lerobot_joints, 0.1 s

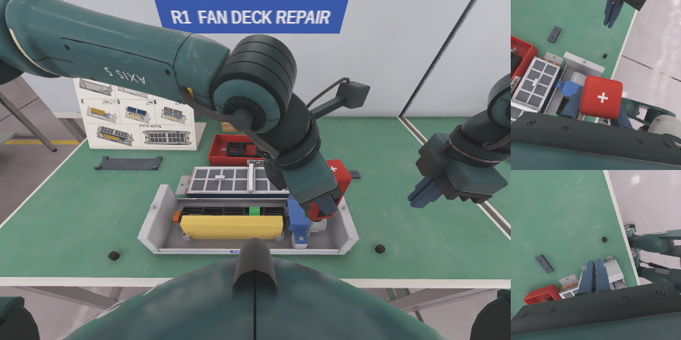R joints 120 81 -111 131 -81 93 -31, 322 -320 181, 0 0 -100, -98 18 0, 4. L joints 111 15 -91 122 -85 55 -150, 290 -107 245, 8 -51 -86, -99 -17 1, 42. Torso joints 368. Base. Head 0 47. Camera 109 0 496, 68 0 -73, 0 -100 0
{"right_j1.pos": 119.8, "right_j2.pos": 81.4, "right_j3.pos": -111.4, "right_j4.pos": 130.6, "right_j5.pos": -81.1, "right_j6.pos": 93.3, "right_j7.pos": -30.7, "right_grip.pos": 3, "left_j1.pos": 111.4, "left_j2.pos": 15.4, "left_j3.pos": -91.5, "left_j4.pos": 122.1, "left_j5.pos": -85.1, "left_j6.pos": 54.9, "left_j7.pos": -149.6, "left_grip.pos": 38, "t1.pos": 368.2, "forward.pos": 0.0, "left.pos": 0.0, "turn_left.pos": 0.0, "pan.pos": -0.1, "tilt.pos": 47.1}

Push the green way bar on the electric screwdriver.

{"right_j1.pos": 119.8, "right_j2.pos": 81.3, "right_j3.pos": -111.4, "right_j4.pos": 130.7, "right_j5.pos": -81.1, "right_j6.pos": 93.2, "right_j7.pos": -30.8, "right_grip.pos": 6, "left_j1.pos": 111.1, "left_j2.pos": 15.7, "left_j3.pos": -91.8, "left_j4.pos": 122.3, "left_j5.pos": -85.5, "left_j6.pos": 54.6, "left_j7.pos": -149.7, "left_grip.pos": 29, "t1.pos": 368.3, "forward.pos": 0.0, "left.pos": -0.1, "turn_left.pos": 0.0, "pan.pos": 0.0, "tilt.pos": 47.0}
